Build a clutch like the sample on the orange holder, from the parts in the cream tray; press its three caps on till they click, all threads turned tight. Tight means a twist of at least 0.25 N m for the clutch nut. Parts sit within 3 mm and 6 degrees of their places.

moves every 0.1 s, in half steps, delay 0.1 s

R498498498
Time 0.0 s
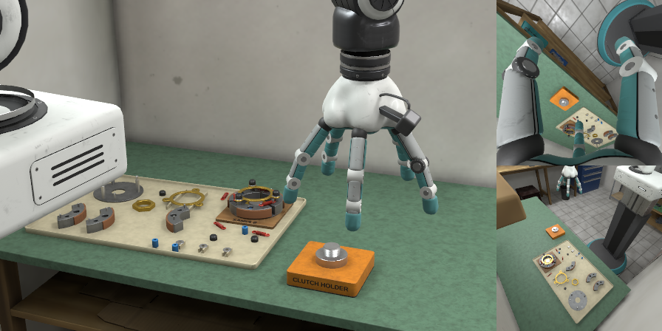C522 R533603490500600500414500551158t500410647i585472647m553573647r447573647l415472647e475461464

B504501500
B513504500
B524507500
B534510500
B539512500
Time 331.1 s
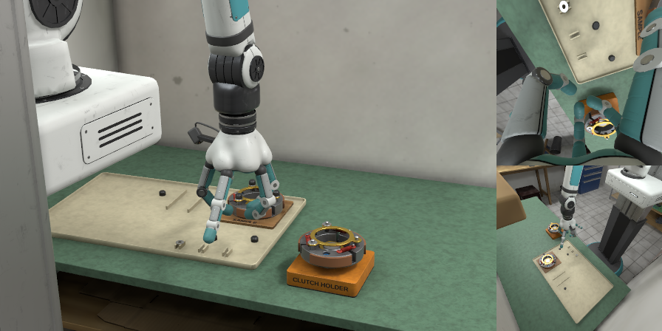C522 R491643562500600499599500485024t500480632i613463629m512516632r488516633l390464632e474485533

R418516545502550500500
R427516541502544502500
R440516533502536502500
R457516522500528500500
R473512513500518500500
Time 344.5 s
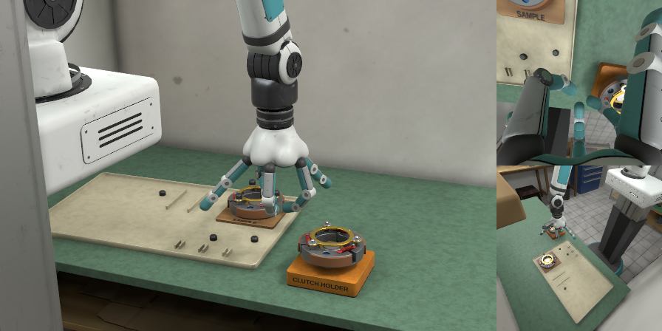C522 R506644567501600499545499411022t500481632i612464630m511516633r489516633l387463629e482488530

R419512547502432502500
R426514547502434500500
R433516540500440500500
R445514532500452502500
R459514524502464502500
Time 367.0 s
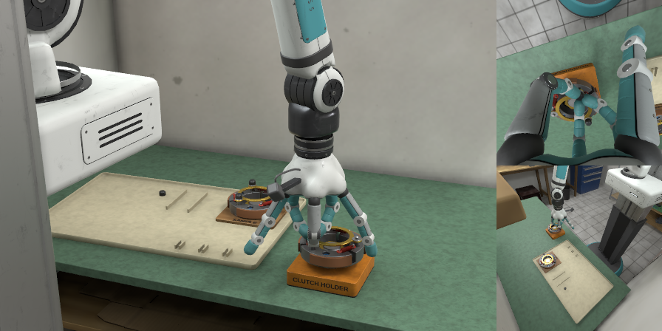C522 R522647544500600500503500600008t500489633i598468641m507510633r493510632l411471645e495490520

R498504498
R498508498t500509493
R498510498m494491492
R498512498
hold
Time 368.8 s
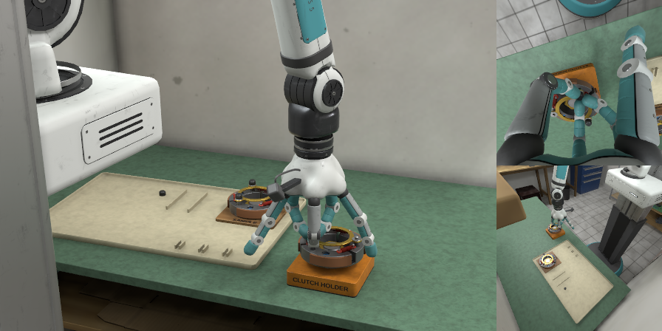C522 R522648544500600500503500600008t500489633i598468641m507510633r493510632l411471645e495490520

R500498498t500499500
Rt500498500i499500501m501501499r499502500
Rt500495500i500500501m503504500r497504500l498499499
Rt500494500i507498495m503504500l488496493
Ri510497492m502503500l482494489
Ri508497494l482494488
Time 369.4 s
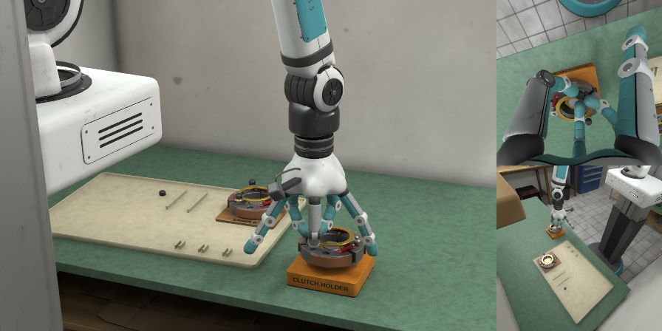C522 R522647544500600500503500600018t500483633i599468641m510514633r490514632l408470644e495489520

Rl488496491
Ri504499497l493498494
Ri504499496l496499496
Ri504499496l497499497
hold
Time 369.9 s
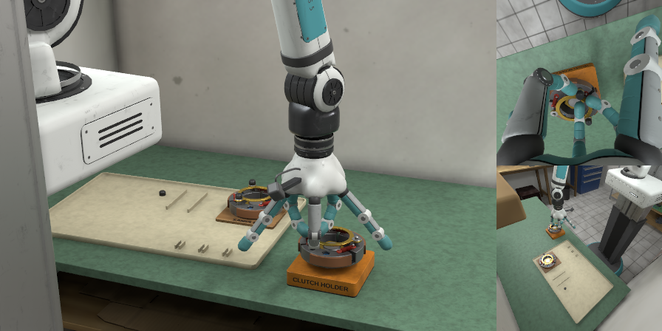C522 R522647544500600500503500600021t500481633i608465634m511515633r490515632l389464631e495489520

R498490498i507497493
R498476500
R490470510
R476474530i504499496
R462480550i504499496
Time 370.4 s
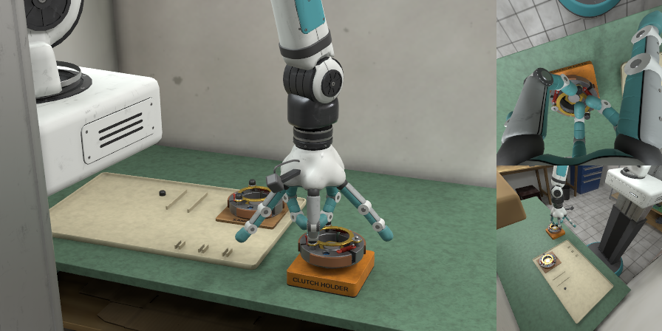C522 R521643545500600500503500600021t500481633i610464632m511515633r489515632l388463629e493486519

R448488565
R440494576
R438496579
R435498581
R435502581
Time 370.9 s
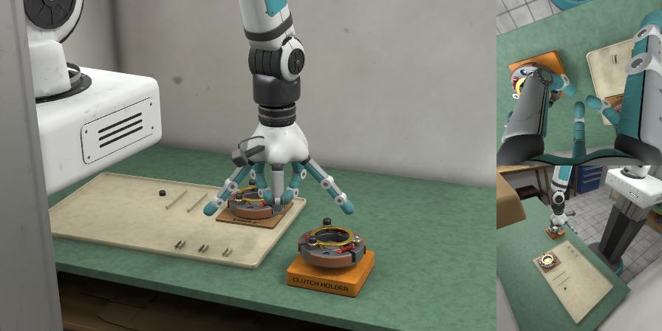C522 R507641563500600500503500600021t500481633i611464631m511515633r489515632l388463629e481485529

R435504583
R435504583
R435504581502498500500
R437504581
R437506581
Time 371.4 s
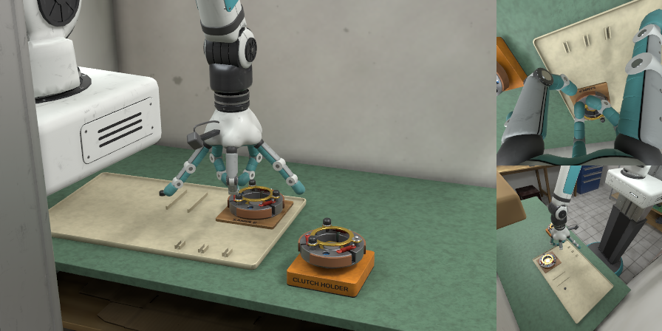C522 R489642587500600500503500600021t500481633i611464631m511515633r489515632l388463629e468491540

R437508581
R437508581
R437510581
R438510579
R438512579
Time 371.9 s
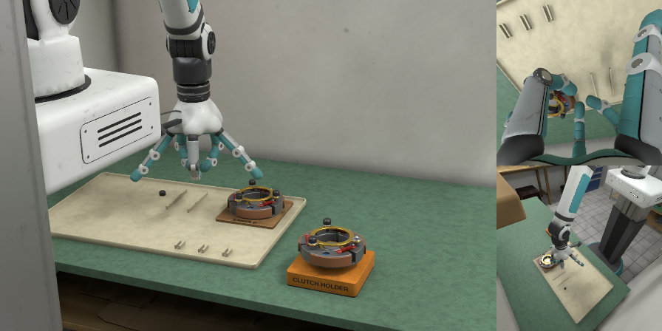C522 R471645610500600500503500600021t500481633i611464631m511515633r489515632l388463629e456501550

R440512576
R446512567
R457512553
R468512539502498500500
R481510525
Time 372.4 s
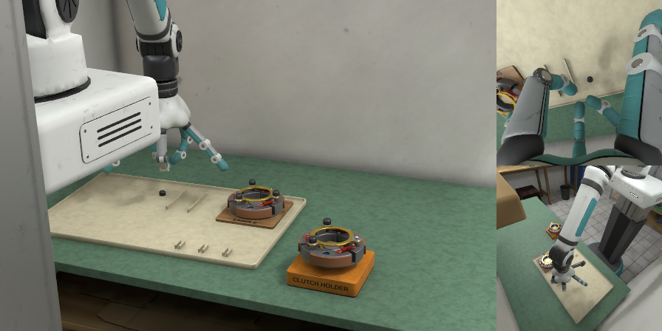C522 R455649630500600500503500600021t500481633i611464631m511515633r489515632l388463629e447516556

R491506513
R498502502
hold
hold
hold
hold
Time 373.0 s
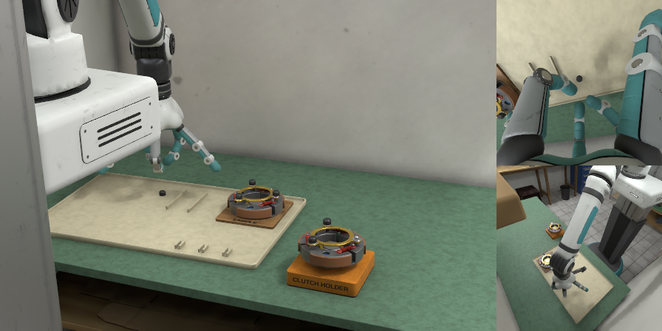C522 R452651634500600500502500600021t500481633i611464631m511515633r489515632l388463629e445520557

hold
R503496496
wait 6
R498524498
R498548498
R498552498
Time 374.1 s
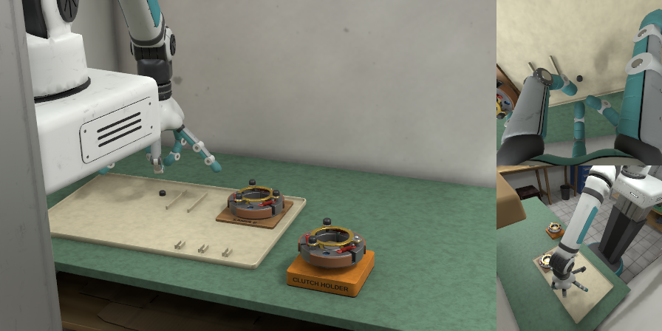C522 R452652634500600500502500600021t500481633i611464631m511515633r489515632l388463629e445522557

R500540498500500500500
R501532496
R501524496
R500514498
R500508498
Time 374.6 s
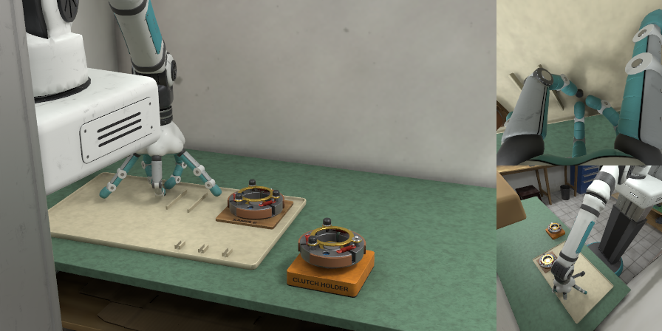C522 R452664634500600500502500600021t500481633i611464631m511515633r489515632l388463629e445533558

hold
hold
hold
Rt500503500i502499498m498497500r501497501
Rt500505500m497496500r502496501
Rt500505500m497496500r503496500
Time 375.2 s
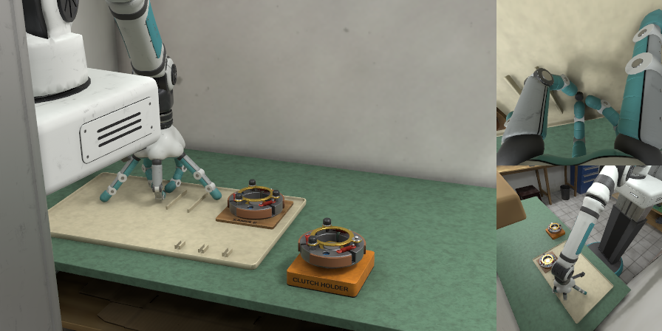C522 R452665634500600500502500600019t500483633i611464631m510514633r490514633l388463629e445534558

Rt500505500m497496500r503496500
Rt500505500i502500498m497496500r503496500
Rt500501500m498498500r502498500
Rt500503497i501500499m498497497r502497497l501501501
Rt500507493i499501501m496494493r504494493l505502504
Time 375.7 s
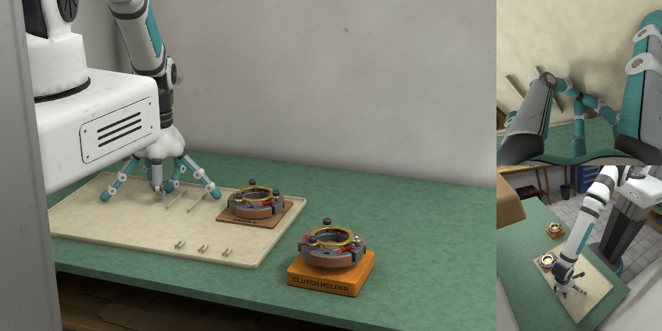C522 R452665634500600500502500600010t500487634i610464632m508511634r492510634l388463629e445534558

Rt500510491i496501504m494492492r506492492l506502505
Rt500509493i494502505l506502505
Ri494502505l506502505
Rt500509493i494502505l506502505
Ri494502505l506502504
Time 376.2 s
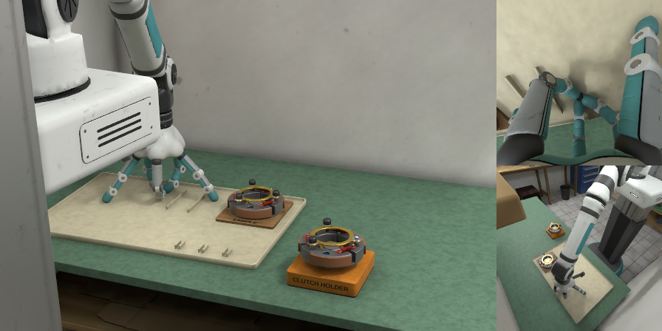C522 R452665634500600500502500600008t500488632i606466635m507510632r493510632l394466635e445534558

Rl506502504
Rl506502504
R501496496l506502504
R501490496
R503478494i497501502l507502504
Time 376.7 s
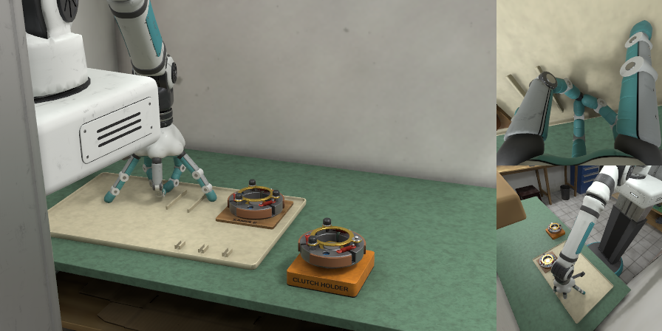C522 R452664634500600500502500600008t500488632i602467639m507510632r493510632l399467638e446534558

R508464491502498500500l507502504
R518458479500494500500l506502504
R536458462500488500500
R551462447500482500500l505502503
R562466435500478500500
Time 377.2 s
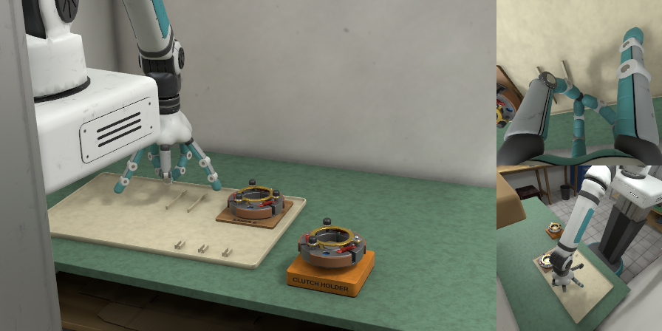C522 R458655628500600500495500600008t500488632i597469642m507510632r493510632l407470643e448522557

R567472428500476500500
R570474426500476500500
R571476428498476500500
R571478428498476500500
R570482426500476500500
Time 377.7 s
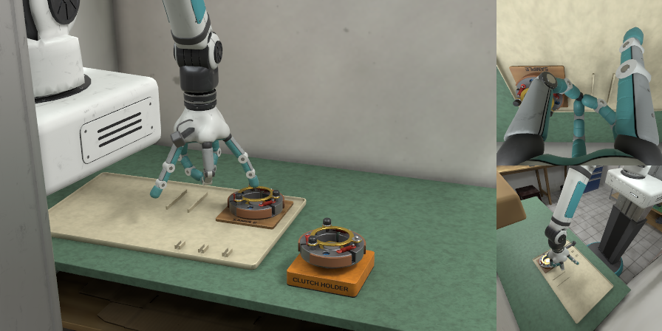C522 R477648609500600500472500596008t500488632i597469642m507510632r493510632l410471645e459505551

R570482426500476500500
R572484426498476500500
R572486426498476500500
R572486426500476500500
R572486424500476500500
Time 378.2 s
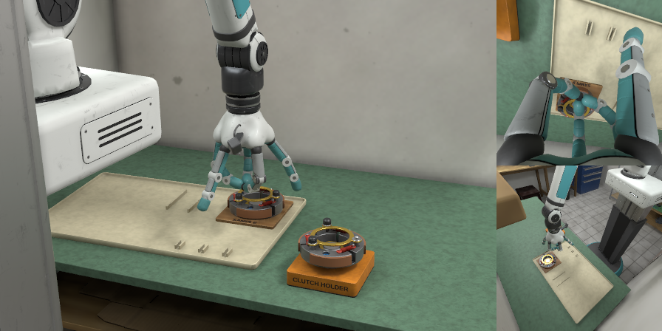C522 R497644589499600500451500587008t500488632i597469642m507510632r493510632l410471645e472496542

R572488424500476498500
R572490426500476498500
R572492426498476500500
R572492426498476500500
R572492426500476500500
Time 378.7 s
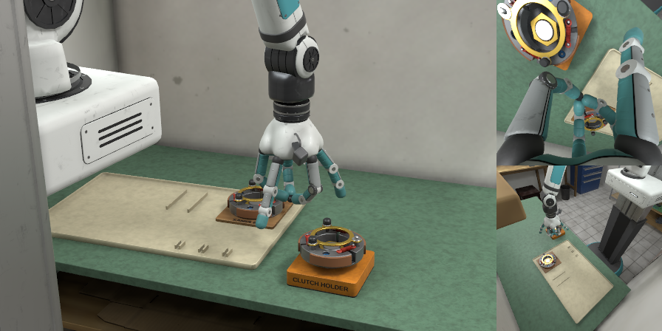C522 R517642569500600500432500573008t500488632i597469642m507510632r493510632l410471645e484491531

R572496424500476500500
R567498428500476498500
R559500436500478498500
R549504448498482500500
R536508460498488500500
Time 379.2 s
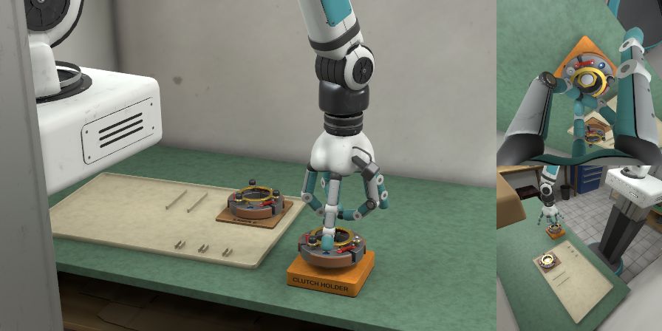C522 R535642551500600501417499556008t500488632i597469642m507510632r493510632l410471645e496490519

R523508474500492498500
R513506486500496498500
R503504494
hold
hold
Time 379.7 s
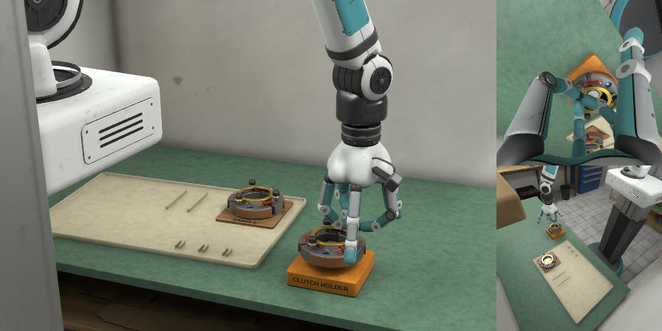C522 R540644546500600500414500552008t500488632i597469642m507510632r493510632l410471645e500492516

hold
hold
hold
R498498500
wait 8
R498506500
R498514500
R498514498
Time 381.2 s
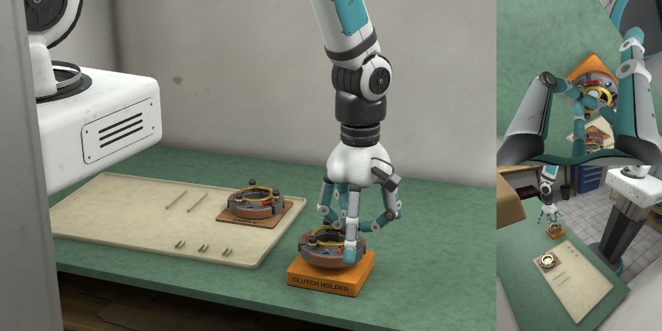C522 R540644546500600500415500552008t500488632i597469642m507510632r493510632l410471645e500493516

R498510498
R498506498
R498506500
hold
hold
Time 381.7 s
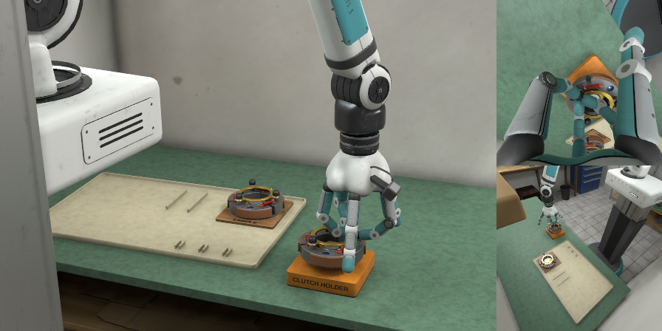C522 R540648546500600500415500552008t500488632i597469642m507510632r493510632l410471645e501495517

hold
R500504498
R500506498
R500508498
R498512498
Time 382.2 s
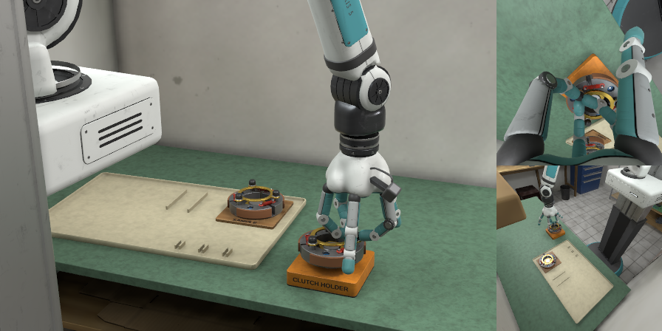C522 R540648546500600500415500552008t500488632i597469642m507510632r493510632l410471645e501495517

hold
Rt500509494m494494495r506493494l501500500
hold
hold
R498502498
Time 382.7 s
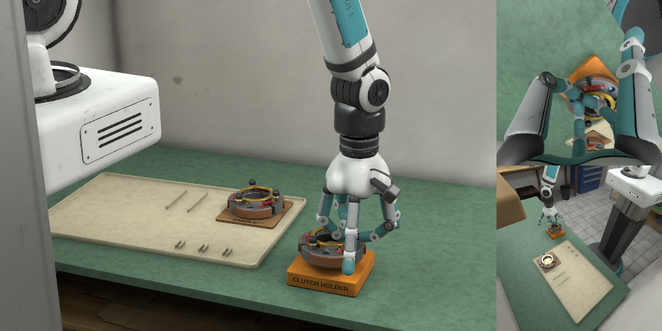C522 R540648546500600500415500552008t500488631i597469642m507510632r493510632l411472645e501496517

R498496498
R498492498
hold
R498494498
hold
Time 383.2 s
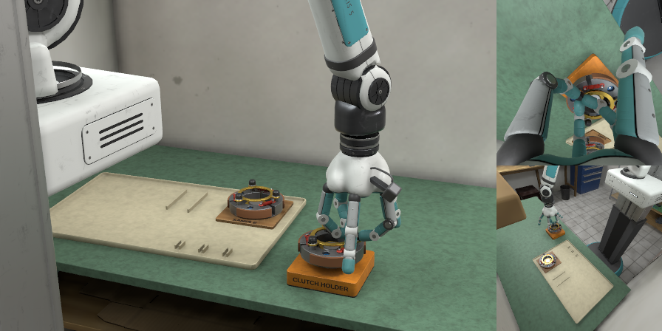C522 R540648546500600500415500552008t500488632i597469642m507510633r493510632l411471645e501495517

hold
Rt500507495i502499499m496495495r505494495
Rt500502498i501500500m498498498r502498498
Rt500499500m500501500r500501500
Ri499500501
Rt500499500m501501500r499501500
Rt500499500m501501500
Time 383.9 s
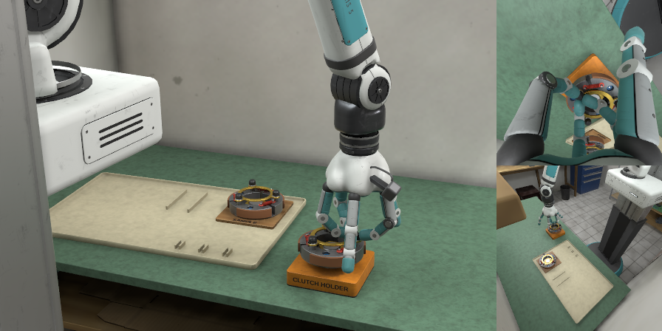C522 R540647546500600500415500552010t500487633i597469642m507511633r492511633l411471645e501495517

Rt500496500i502500499m502503500r498503500l498499499
Rt500494500i506498496m503504500r497504500l491497495
Ri508497494l484495491
Rm502502500l484495490
Ri509497493l486495490
Rl491497492
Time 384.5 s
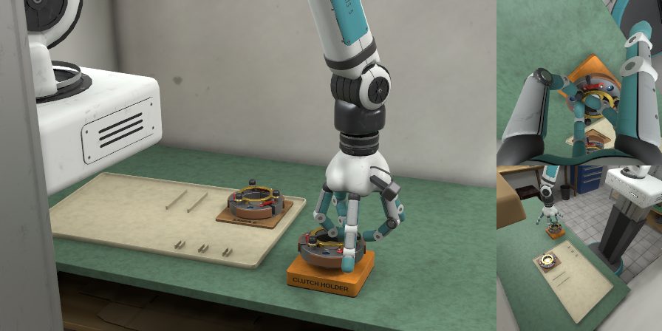C522 R540647546500600500415500552021t500481633i603467638m510515633r489515633l398467638e501495517

Ri505498495l494498495
Ri504499497l496499497
Ri506498494
R500496498t500499500i507498493m501501500r499501500
R500484498t500495500i506498494m503504500r497504500
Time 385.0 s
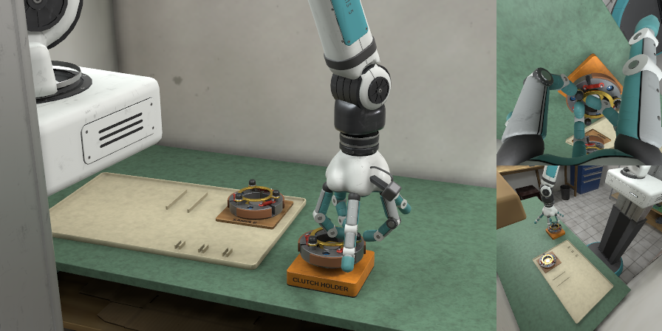C522 R540647546500600500415500552022t500481633i608465634m511515633r489515633l387464629e501495517

R498468498t500492500i504499496m505507500r495507500
R498452498t500489500m506509500r494509500
R498440500t500489503m507510503r493509503
R500426500t500489507m507510507r493510507
R498418498t500490510m507509510r493509510
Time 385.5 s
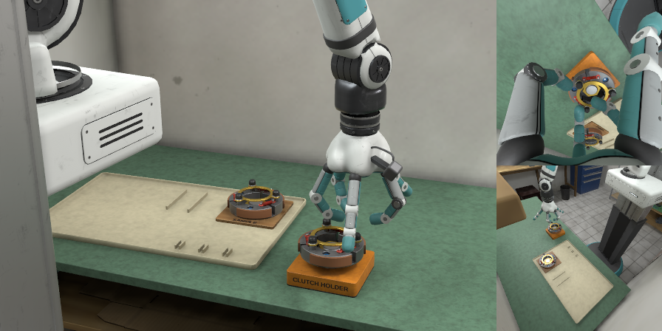C522 R540638546500600500415500552043t500469633i609465633m517524633r483524633l387464629e497488514

R500426498t500490510m505507509r495507509
R500440500t500490507m506508507r494509507
R500458500t500490503m507509504r493509504
R498472498t500490501m508510502r492510502
R498486498t500489500m508510501r492510501
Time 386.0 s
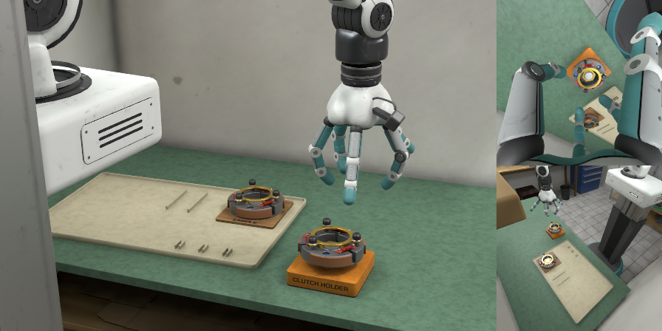C522 R540620546500600500415500552077t500453646i609465633m527537646r473538646l387464629e490476509

Rt500488500m507510500r493510500
Rt500487500m507510500r493510500
Rt500488500m507510500r493510500
Rt500491500m506508500r494508500
hold
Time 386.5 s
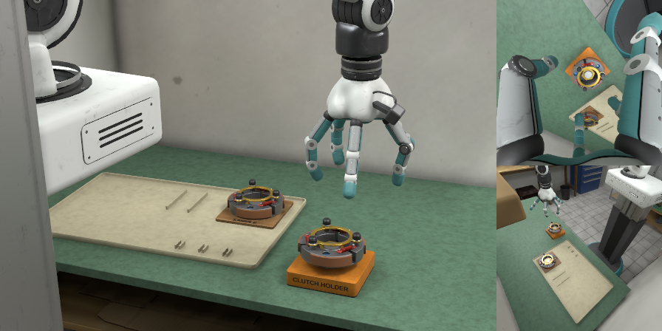C522 R540618546500600500415500552113t500435646i609465633m538552647r462552647l387464629e490475509

hold
Rt500499500
hold
hold
hold
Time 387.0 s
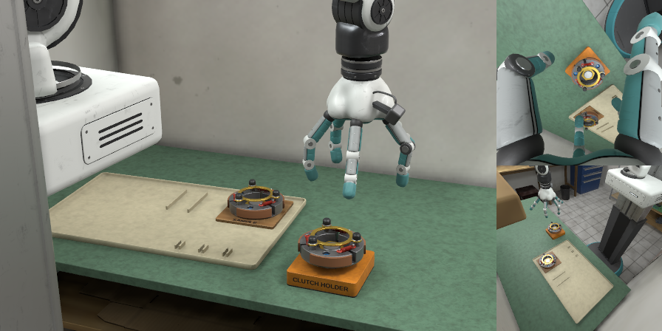C522 R540618546500600500415500552124t500430646i609465633m541557647r458557647l387464629e490475509

hold
hold
hold
hold
hold
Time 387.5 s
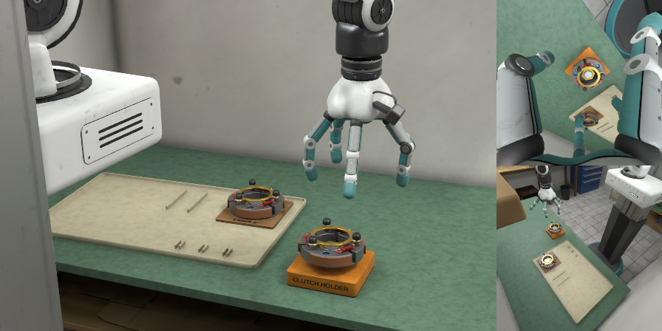C522 R540618546500600500415500552125t500430646i609465633m541557647r458557647l387464629e490475509

done
